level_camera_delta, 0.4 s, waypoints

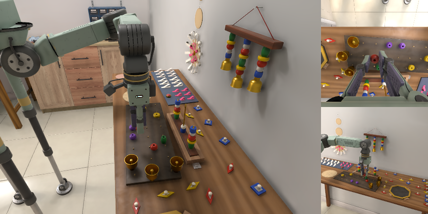R -57 355 449, 0 100 0, -21 0 98, 23. Base. Camera 468, 1 54 84, 100 -1 0

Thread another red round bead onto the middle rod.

R637435574500500500497 B500500500
